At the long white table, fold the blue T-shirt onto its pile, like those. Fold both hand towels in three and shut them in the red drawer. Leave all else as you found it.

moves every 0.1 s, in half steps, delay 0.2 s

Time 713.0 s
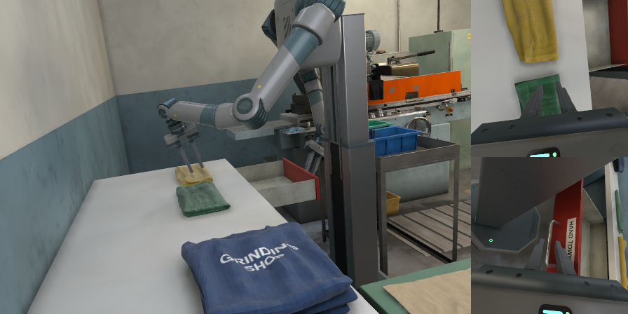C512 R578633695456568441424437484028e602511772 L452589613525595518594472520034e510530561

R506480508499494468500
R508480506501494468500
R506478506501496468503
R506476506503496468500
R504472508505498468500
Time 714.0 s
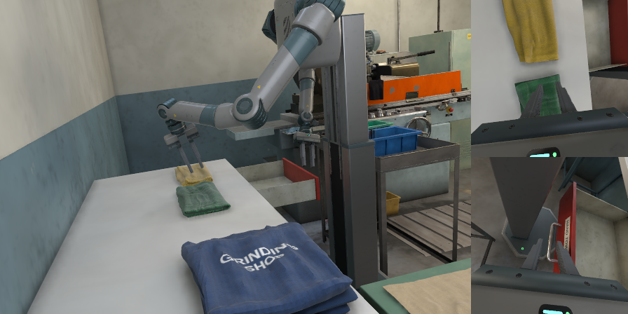C512 R579622699492582443405477479036e605496780 L452589613525595518594472520034e510531560

R489452514511500476505e508478506
R475444515513502483500e473474529
R457436516514500489503e438470550
R439430516514500493500e420470557
R423426515512500494500e424474551
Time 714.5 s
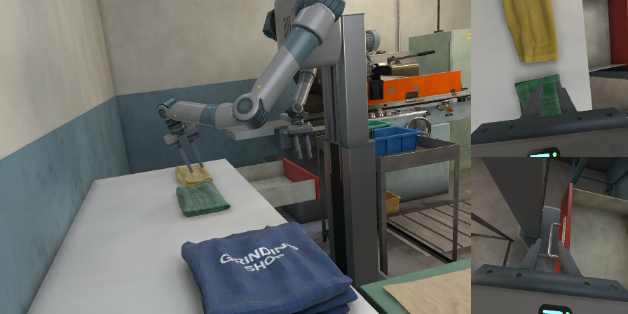C512 R575611702506587451403494478044e605491782 L452589613525595518594472520034e510531561

R412428513512502494500e431484539
R408432512512502496500e439494528
R428450509510500498500
R458470504506500498503
hold
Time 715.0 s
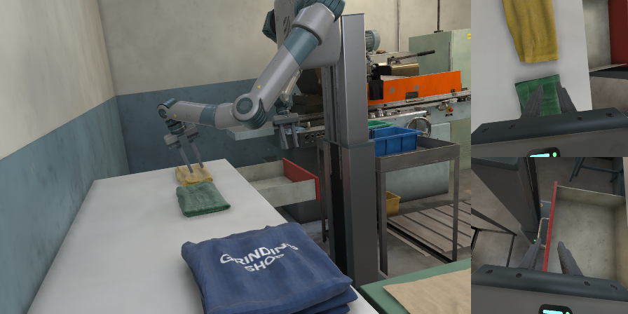C512 R560598705509590458402500479044e594487789 L452589613525595518594472520034e510530560

hold
hold
hold
hold
hold
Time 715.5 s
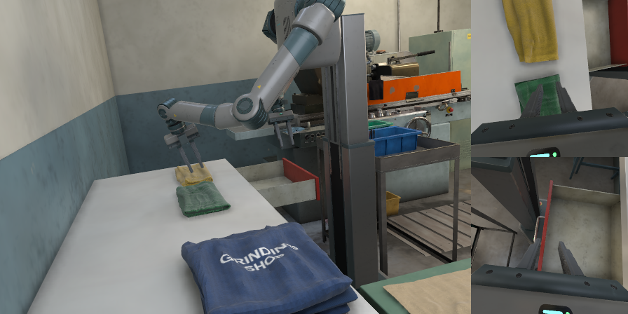C512 R556596706510591459402501478047e590488791 L452589613525595518594472520034e510531560

R486494501502500502500 L500498502
R468490501504500502500 L500498504500500502503
R444482504506500502500 L496498510498500504500
R426478505508500502500 L494500512498500506505
R412474505508500504500 L493500516498500506500
R402474504510500504500 L493498516498500506500
